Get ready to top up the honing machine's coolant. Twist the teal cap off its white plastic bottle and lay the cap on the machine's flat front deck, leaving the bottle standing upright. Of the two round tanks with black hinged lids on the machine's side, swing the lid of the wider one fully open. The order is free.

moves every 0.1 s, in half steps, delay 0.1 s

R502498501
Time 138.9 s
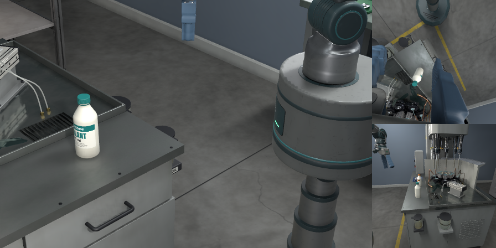C531 R506661616499600500497500400090e589559644

R485502507500516500500
R459508513500540500468
R430516519500562500500
R409520524500578500500
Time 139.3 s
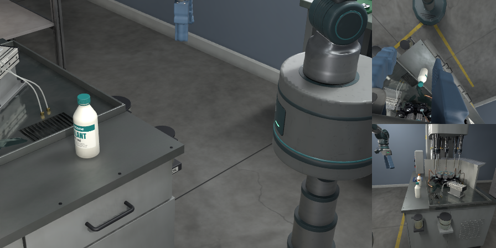C531 R500662617500600500478500402064e585560643

R401524528500588500500
R400528530500590503500
R399530528500590503500
R399532528500590503500
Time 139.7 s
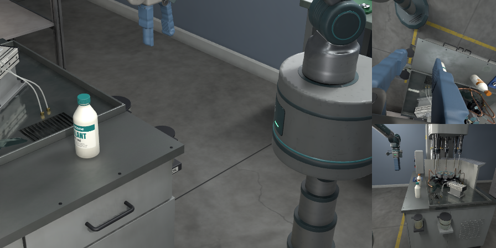C531 R478668623501600500424500435058e566567641

R398536530502590501500
R397540527502590501500
R397544527502590504500
R399548528502590504500
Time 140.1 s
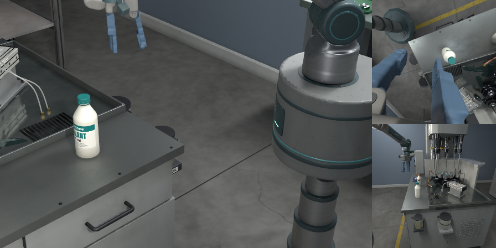C531 R456676629501600500400501496058e547579642

R401552528500590503500
R405560526500590503500
R421562522500580503500
R444558514500564503500
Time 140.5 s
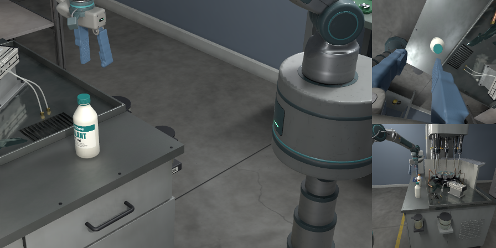C531 R435689634501600500418501558058e528598643

R470538508500542503500
R490514503
R502498501500504503500
hold
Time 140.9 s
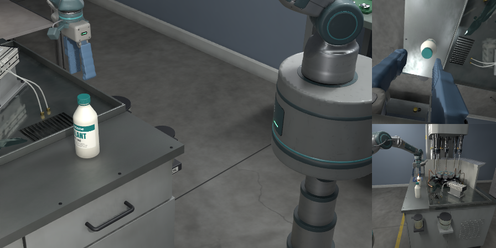C531 R429696636501600500435501576058e521609644

R502498501
R505508496
R515522489500498500500
R523534482
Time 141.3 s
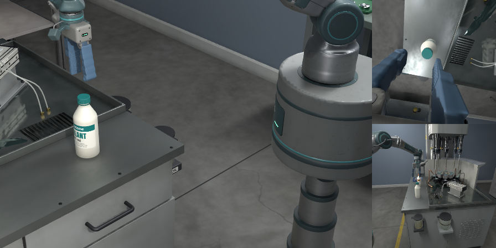C531 R429697635500600500436500576058e521609644

R524540480
R520542482
R516542487
R512538494
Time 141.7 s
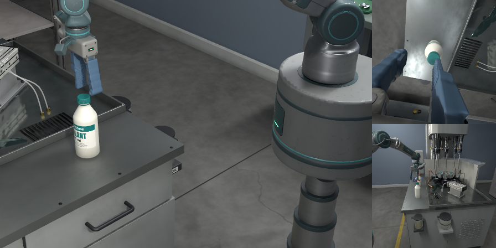C531 R433706631500600500435500576058e522608642

R506530499
R503528502
R504530501
R506536502
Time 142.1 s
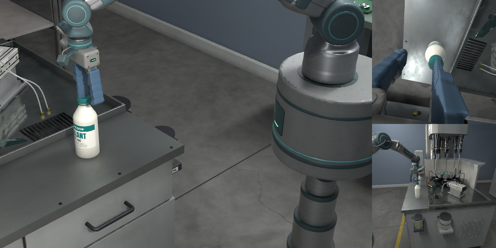C531 R434712631500600500435500576058e521610641

R506548502
R508554503501498498500
R508554503501492496500
R509554501501482496500
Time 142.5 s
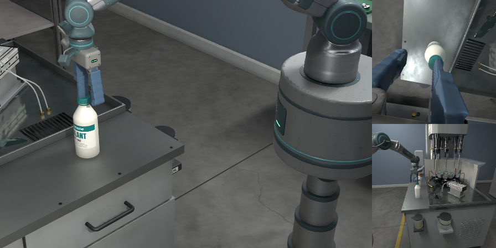C531 R434713631498600500434498575058e520611641

R508554503499472494500
R509554504498464496500
R509554504500460497500
R508554503501460496500
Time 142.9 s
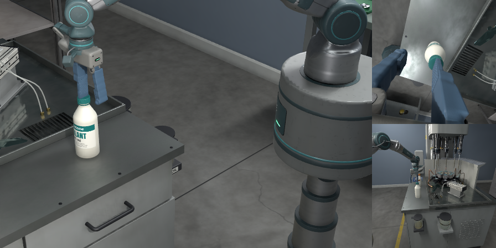C531 R434713631498600500421498561058e520611641

R508554503499460494500
R508554503499460494500
R508554503501458496500
R508554503501458496500
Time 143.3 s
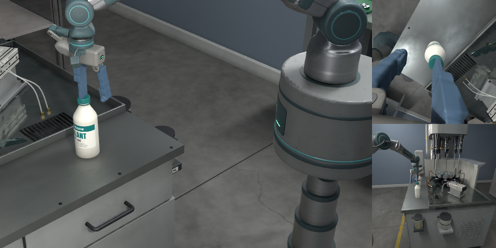C531 R434712631498600500407498537058e520611641

R508554503499460494500
R508554503499462494500
R508554503501462496500
R508554503501470496500
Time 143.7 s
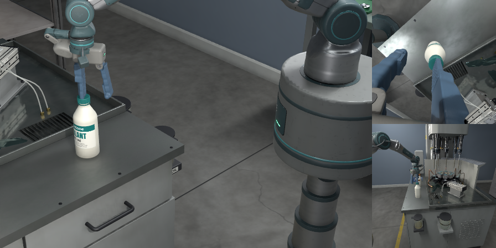C531 R434712631498600500401498510058e520610641

hold
hold
R506552502
R506540502
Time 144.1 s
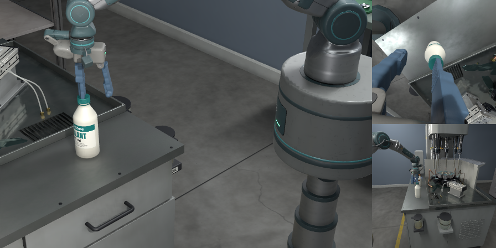C531 R434712632498600500400498500058e520610641

R504524501
R504508501501498496500
R502492501
R492480501
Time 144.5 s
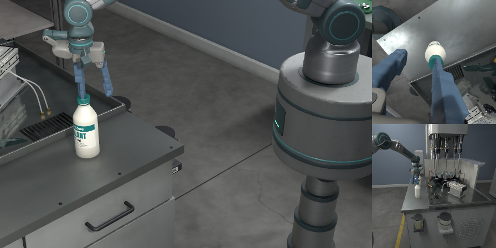C531 R434712631500600500400500500058e521610641

R482468502
R474476501
R472492502
R482502502
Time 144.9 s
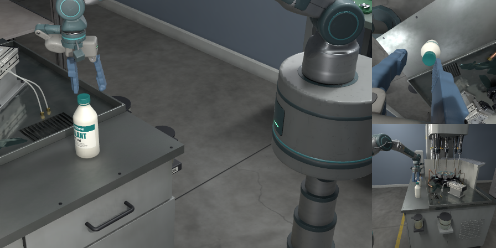C531 R429708632500600500400500499058e519612641

hold
R503496500
hold
R503500500500500500496
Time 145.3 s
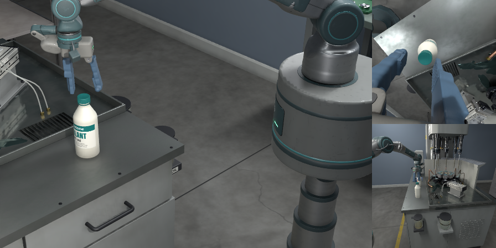C531 R427708631500600500400500499058e518615641

R504512501
R504522501
R504528501
R504526501499500502492
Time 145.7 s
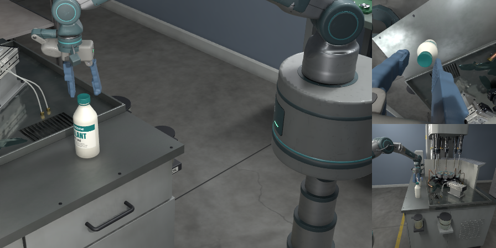C531 R427712631500600500400500499054e517617641

R509520501
R513508502
R510500503500500500500
hold
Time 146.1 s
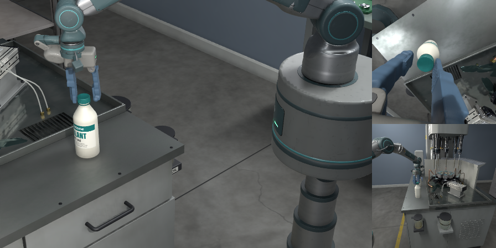C531 R429716631500600500400500499046e517617641

R502498501500500500460
R503498500500500500460
R504498501500500500465
hold
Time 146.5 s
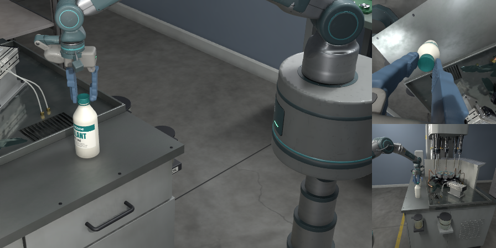C531 R429716631500600500400500499034e517617641

hold
hold
hold
hold
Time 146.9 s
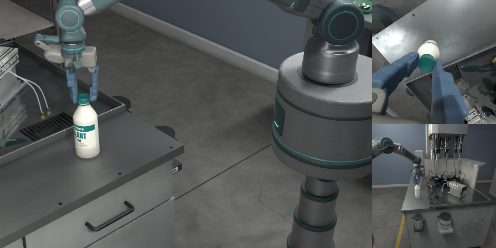C531 R429716631500600500400500499034e517616641

R504496501
R506496502
hold
hold
hold
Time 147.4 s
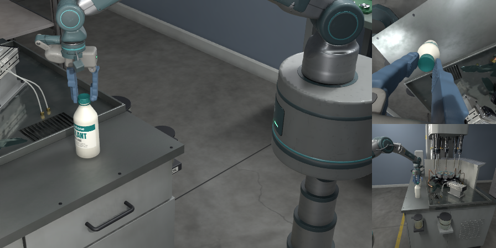C531 R429716632500600500400500499034e518616641

R504508501500498500500
R504520501500492500500
R505524496500472500500
R505524493500450500500
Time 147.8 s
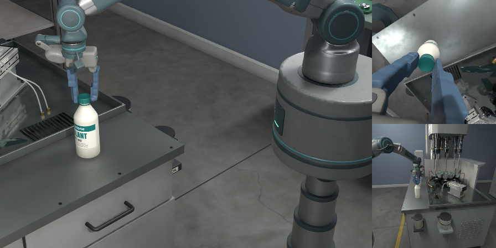C531 R429716631500600500400500497034e517616641

R507524490500422500500
R511526488498402499500
R514526488498392499500
R517526490498390499500
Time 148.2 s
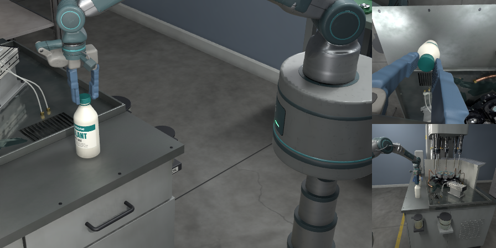C531 R430716629500600500415500448034e517617640

R519526491498390499500
R521526495498390499500
R521526498498390499500
R522526501498390499500
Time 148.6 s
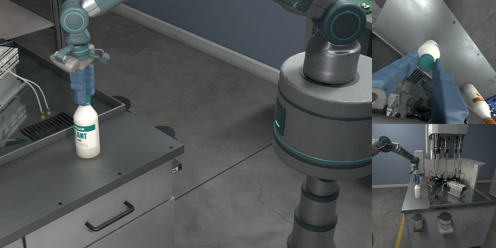C531 R432716627500600501477501403034e519614639

R521526505498390499500
R520526507498388499500
R517526510500388497500
R516524512500390497500
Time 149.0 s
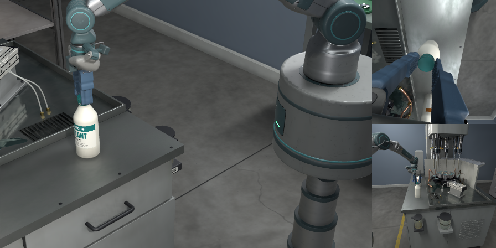C531 R436715628499600500554501416034e521610639

R514524515500390497500
R511524515500390497500
R508524516500390497500
R506524516500390497500
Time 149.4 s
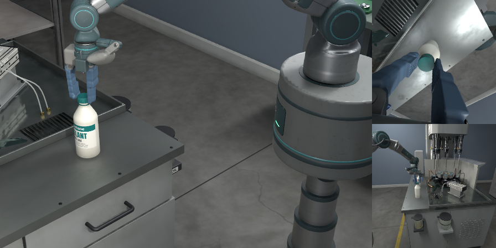C531 R437715631499600500598501480034e522608641

R502522514501390498500
R500522514501390498500
R496522512501390498500
R494522508501392498500
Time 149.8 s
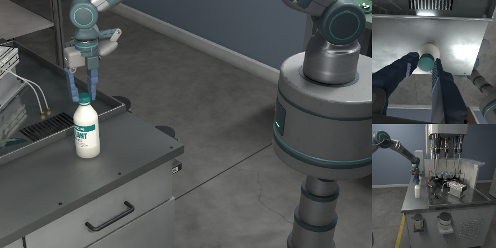C531 R437715634499600499583501556034e521608643

R495522507501408498500
R497518505501428498500
R499506502503458500500
R503488500503484500500
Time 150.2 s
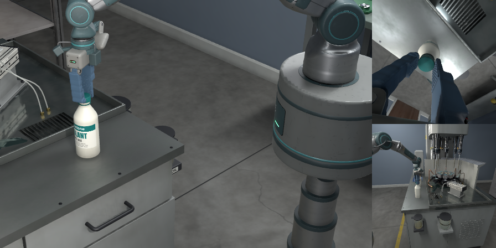C531 R434715636500600499530501595034e520611644

R506466499
R506448499
R506460502
hold
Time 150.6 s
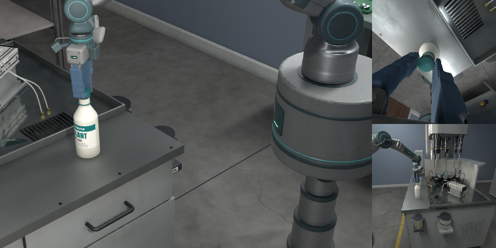C531 R434710636500600500524500597034e522607643

hold
hold
R520486520500504500500
R540478541500510500500
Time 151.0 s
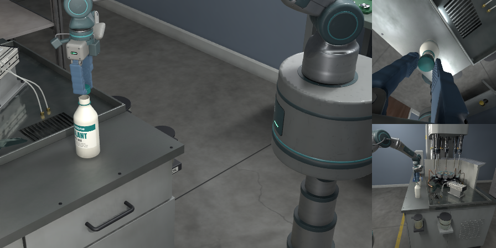C531 R434708636500600500524500597034e522607643

R556492562499516502500
R567518572500522500500
R565548571501526498500
R558568563501528498500
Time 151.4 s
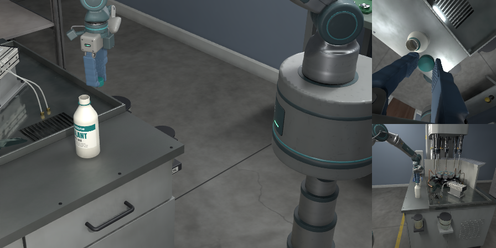C531 R445708647500600500534500594034e528597649

R551584553500524500500
R545590547500520500500
R540594541500516500500
R536598536500512500500
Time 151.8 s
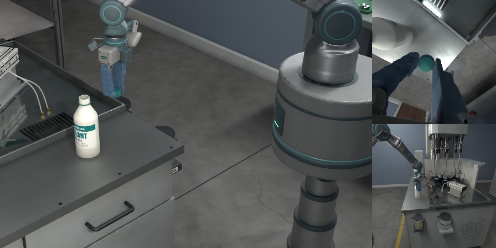C531 R455725659500600500551500586034e527598656

R531600529502506501500
R524600525502504501500
R517588514
R510572507
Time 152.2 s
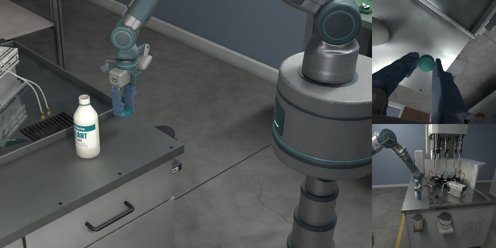C531 R461747666501600500556500583034e521609660

R504550501
R503532500502502501514
R500514500
hold
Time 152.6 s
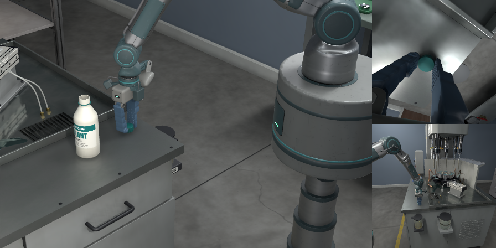C531 R462759667501600500557500582035e517617661

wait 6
R501496498
hold
hold
hold
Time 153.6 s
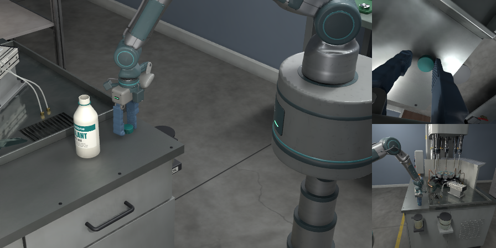C531 R462760667500600500557499582048e517618661

R504476501
R510452510499500502500
R527442539499506504500
R544450569500512510460
R553468592505514523460
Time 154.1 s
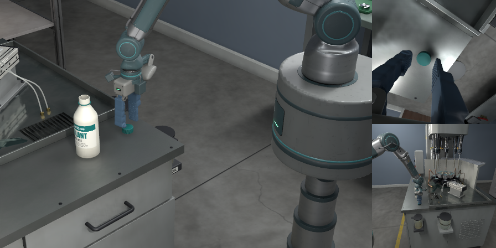C531 R464753670499600500558501581048e521611663

R551486598509512536460
R542500586512510538460
R527508569513508534476
R519512560514506532500
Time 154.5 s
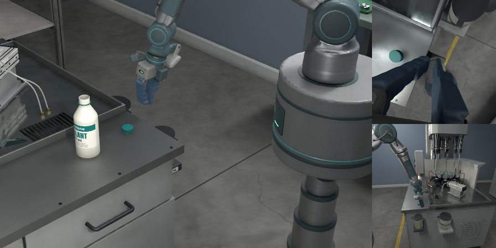C531 R475749690477597506564510576006e529601674

R513524571516506533500
R509542587521508537500
R497556576518506533500
R483558552512504521500
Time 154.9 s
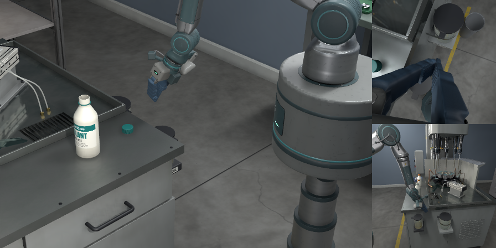C531 R477755705455587518564518574000e529607684

R480542528507502510500
hold
R500500500
hold
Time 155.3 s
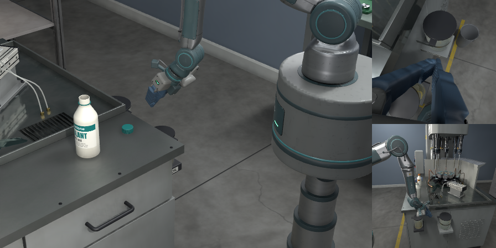C531 R474764713447581524564520574000e525618690

hold
hold
hold
R500498497
hold
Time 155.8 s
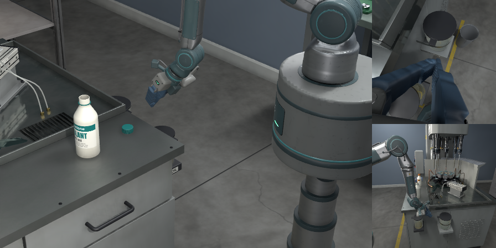C531 R474764713447581524564520574000e525618690

hold
hold
R490514503
R477530508
R469542512
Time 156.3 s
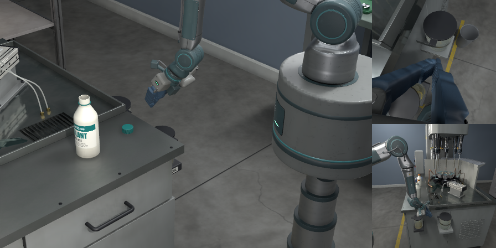C531 R473765713447581524564520574000e524620690

R469542512
R469542512
R467542511
R469544512
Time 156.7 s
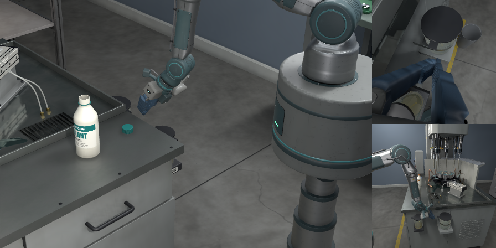C531 R466775716447581524564520574000e521630691

R469542512
R472540512
R476532510
R487508505
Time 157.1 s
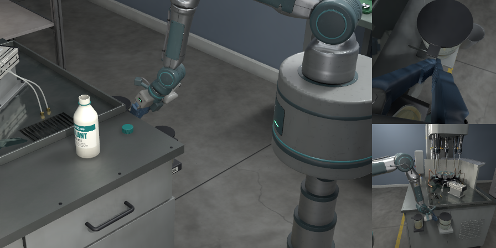C531 R459784719447581524564520574000e518641692

R496482502
R499466502
R500462503
R499458502
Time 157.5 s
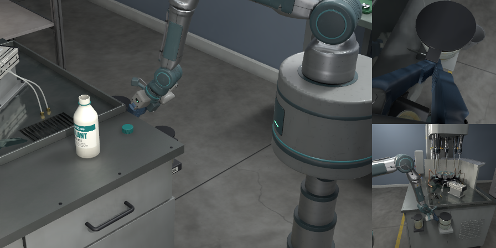C531 R456783720447581524564520574000e518641692

R496452502
R494446505
R489438512500502500500
R480434520
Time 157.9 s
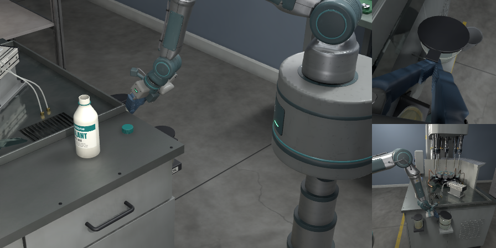C531 R456774721447581524564520574000e520632692

R473432527500502500500
R464434536500504500500
R457440543
R451450548502504501500
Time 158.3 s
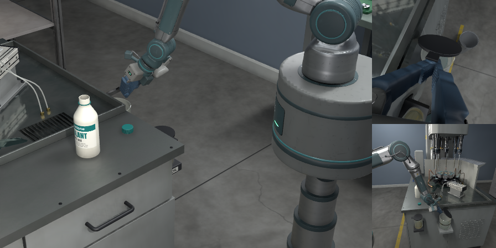C531 R450760727447581525565520573000e523623692

R451460551
R452470550500504500500
R454478548
R458488541500504500500
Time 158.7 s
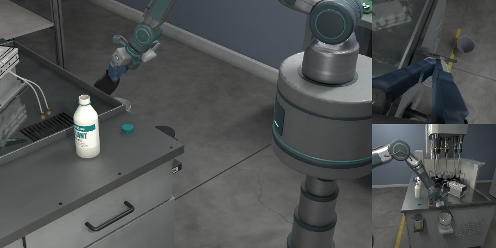C531 R439752738448581526567520571000e524624695

R466494537
R471500534
R475500529500502503500
R486500517
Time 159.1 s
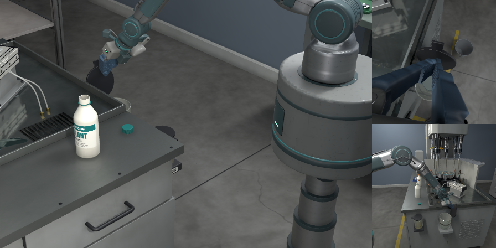C531 R431751746449582527569520570000e523630697

hold
hold
hold
hold
